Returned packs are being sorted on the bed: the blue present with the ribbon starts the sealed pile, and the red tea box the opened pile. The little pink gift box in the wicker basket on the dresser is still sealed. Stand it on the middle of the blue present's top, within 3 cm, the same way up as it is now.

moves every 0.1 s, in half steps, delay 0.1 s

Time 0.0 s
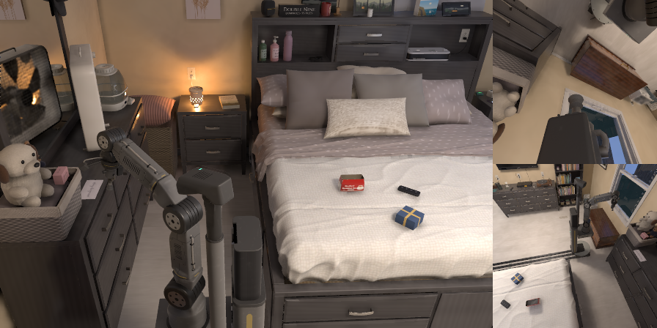C532 R388718556482598496573511433040e459714515

hold
R495504514500498500500
R485510535502494500500
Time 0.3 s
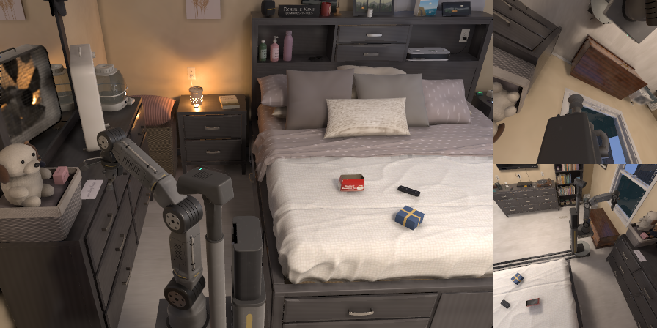C532 R388718556482598496573511433040e459714515

R473518558502490504500
R466522573503486512500
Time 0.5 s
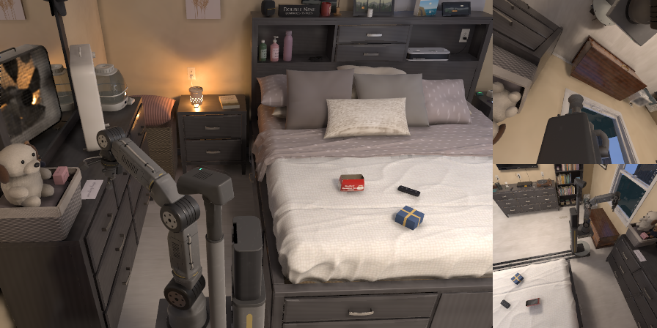C532 R385720561481598496575512435040e456714516

R461524581504484522500
R459524583504486528500
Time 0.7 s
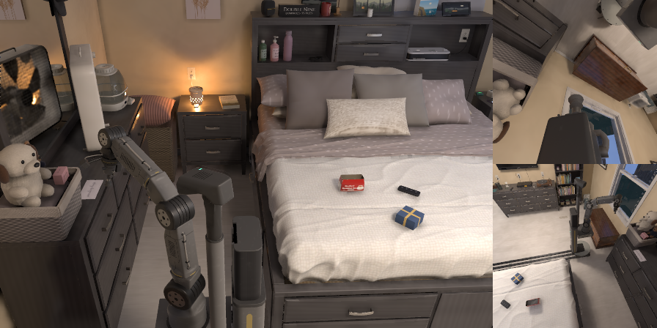C532 R381723570476597496578517440040e452714519

R461524583505486531500
R459524583507486533500
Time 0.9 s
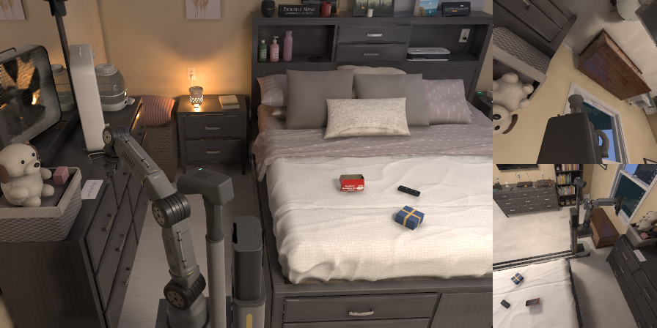C532 R377725579466594495579526444040e448715522

R459524581507486533500
R457524579507488533500
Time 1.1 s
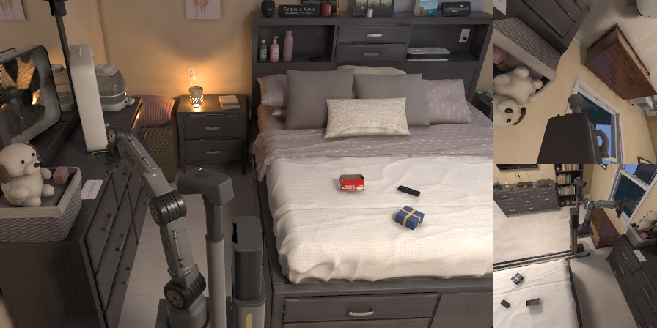C532 R372728588455589495578537449040e445715524

R455526578507488533500
R455526578509488533500
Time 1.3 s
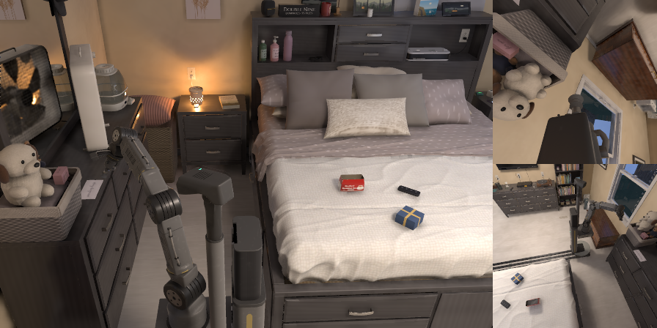C532 R367730596445583495575547454040e441716528

R453526578511490533500
R453524576511490533500
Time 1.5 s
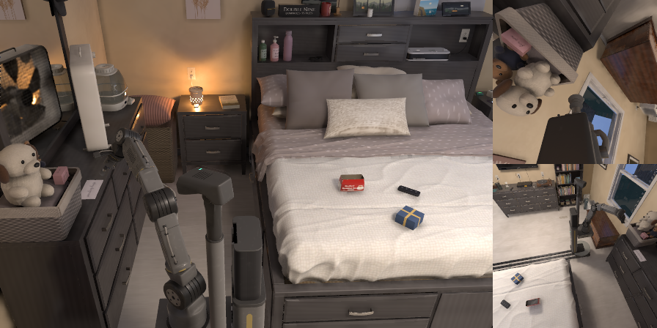C532 R362733605435576495571557459040e437718533

R452526574511490533500
R449528576511490533500
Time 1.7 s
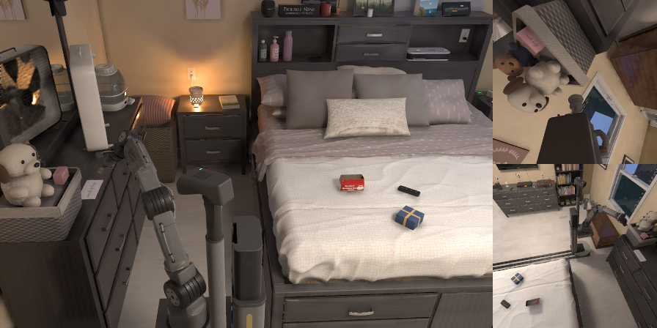C532 R357736614427568495565567464040e433720538

R448526574511492533500
R446526572511492533500
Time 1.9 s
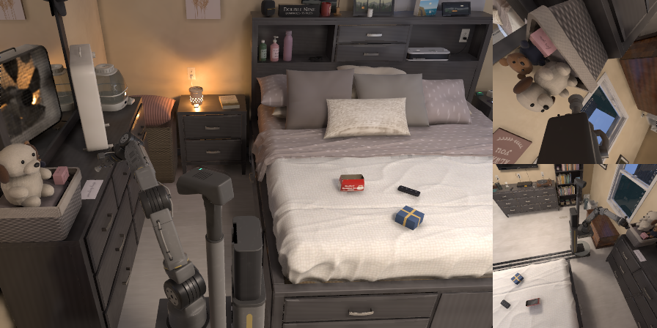C532 R351739622419559495557576470040e429724545

R444528567513492533500
R440528567513494533500
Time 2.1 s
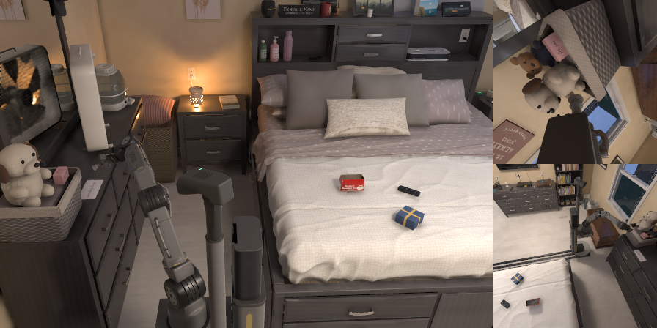C532 R345742630413549495549584475040e426729552

R443526559513496531500
R448524548512498527500
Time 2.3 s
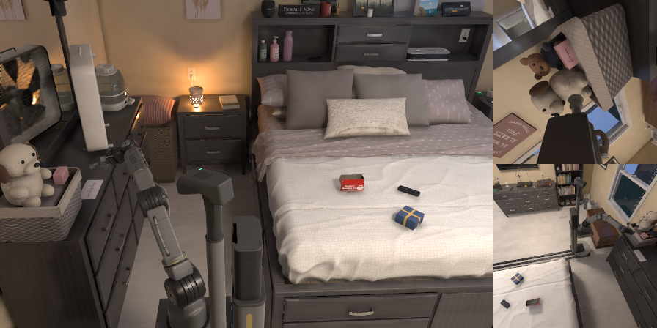C532 R339745637408538495539590480040e423735560

R457516532508498521500
R470512524507498515500
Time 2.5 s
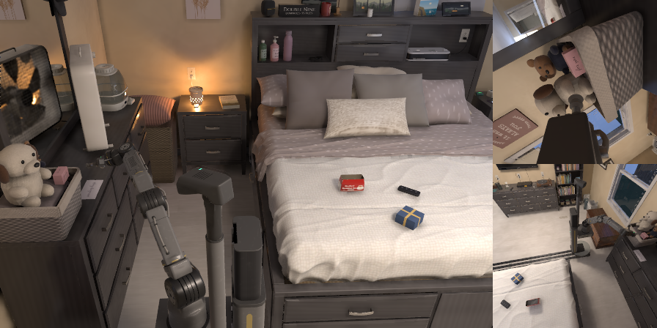C532 R333748641405530495530594484040e420741565

R483506513503500508500
R494502503502500504500
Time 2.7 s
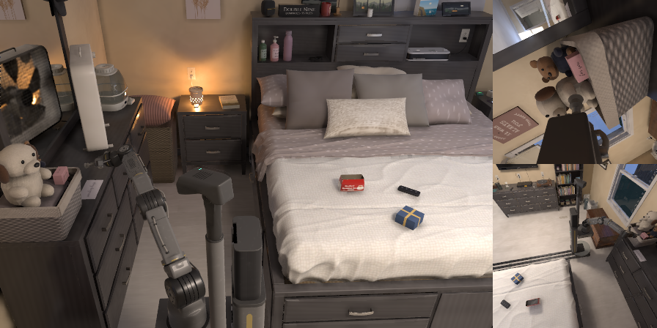C532 R331749644404526495526596486040e419745569

hold
R500500500
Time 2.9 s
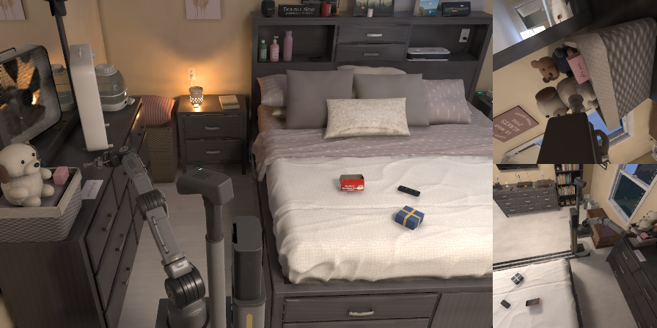C532 R330749644403525495525596487040e419746569

hold
R500500500500500500460
R486504499
R462510497500500502500
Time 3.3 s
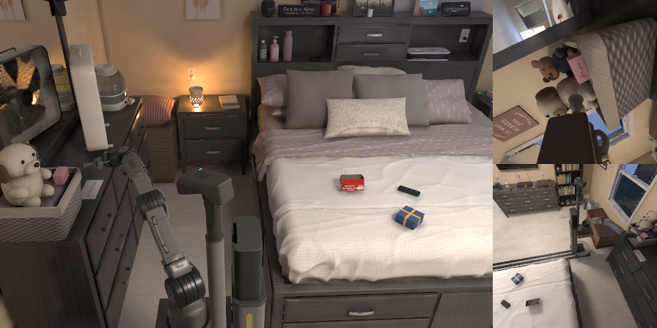C532 R330749644403525495525596487040e419746569

R438522495497500506500
R422532493497500512500
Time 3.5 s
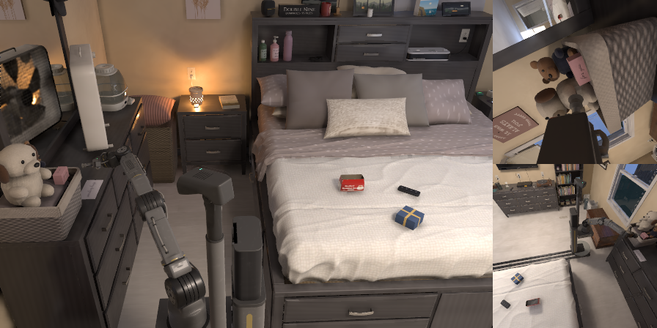C532 R326750644403524495525596487000e417748570

R428534496499500514500
R444530497499500512500
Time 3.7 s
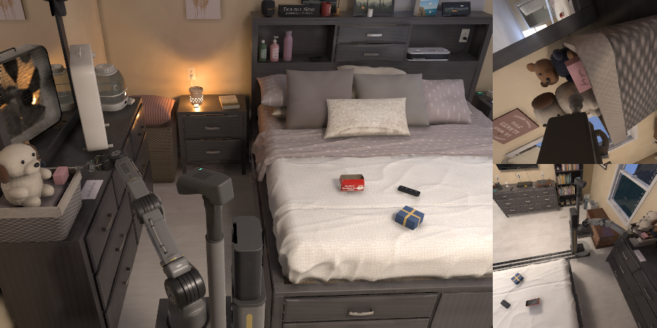C532 R318753643402520495521597485000e413754572

R462518497499500508500
R472514500
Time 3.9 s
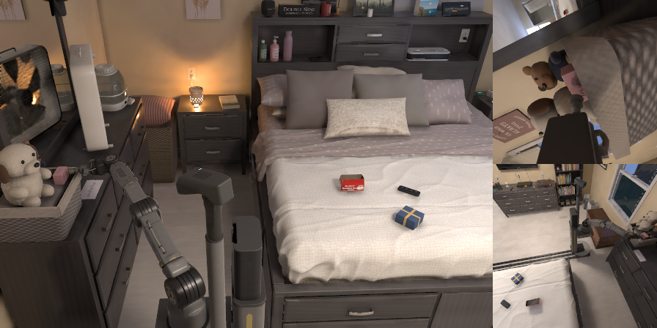C532 R313756643402517495518597485000e410759574

R482508500
R488506499
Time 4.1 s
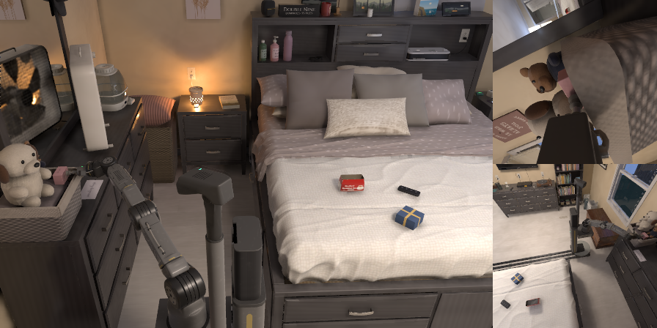C532 R309758642401515494515598485000e408763575

R494502497
hold
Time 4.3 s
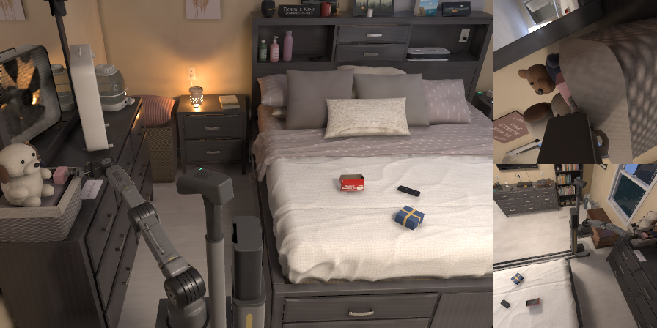C532 R307759642401515494515598485000e407765575

hold
hold
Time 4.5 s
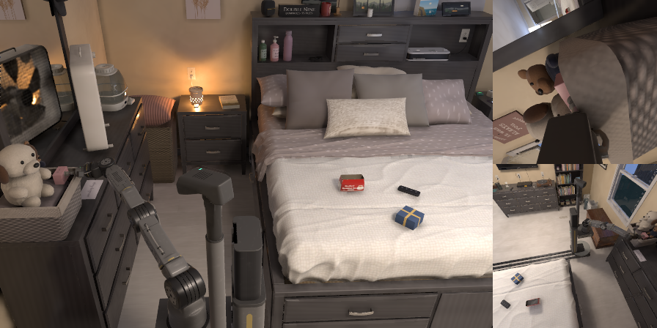C532 R307759642401514494515598485000e407765575

R504480498
R510456497
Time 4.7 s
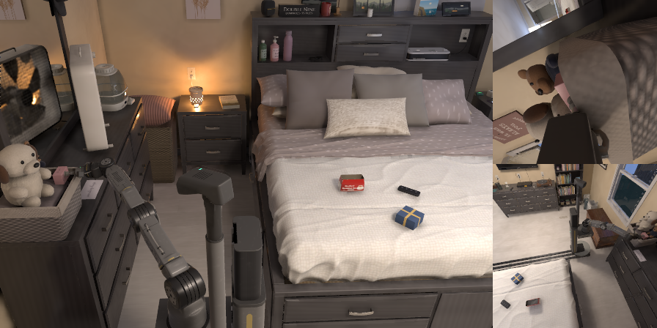C532 R307759642401514494515598485000e407765575

R530436497500500498500
R550432500500500496500
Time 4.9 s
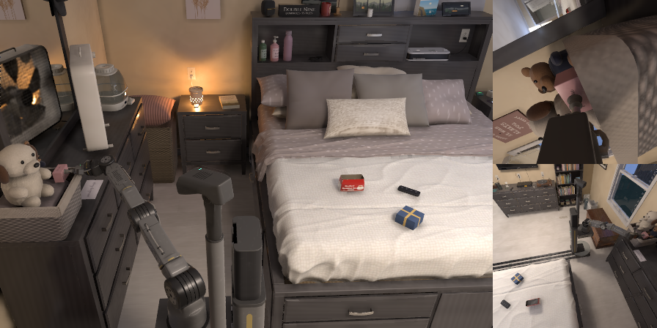C532 R308754642401515495515598485000e407765576

R574450506501500494500
R588478509501498494500
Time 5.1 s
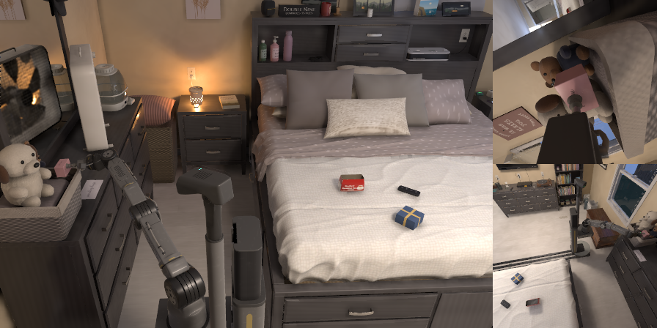C532 R311748642401515495516598485000e410760575

R596496506501498494500
R596506506
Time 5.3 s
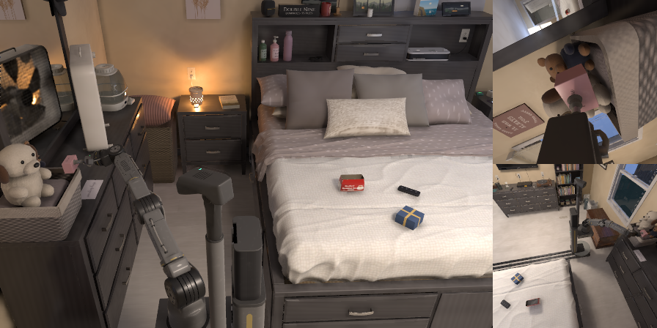C532 R323744643402518494518597486000e416751572

R580510505e534456479
R556512505
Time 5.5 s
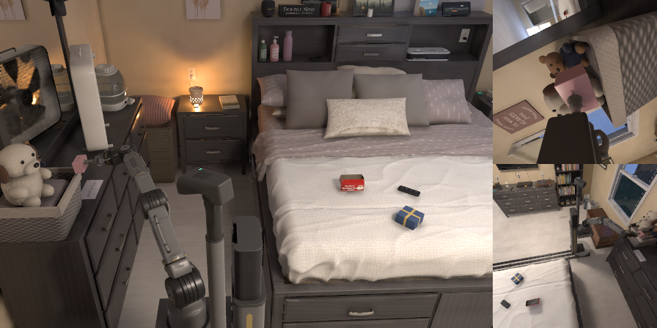C532 R333744644402519494519597486000e422743569

R528506500
R510502501498500498500
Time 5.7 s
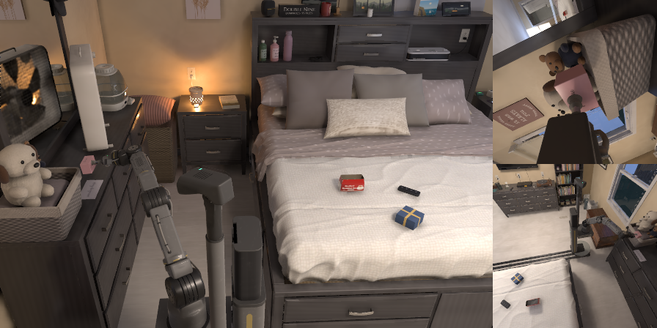C532 R340745644402519494520597486000e424740567

hold
hold
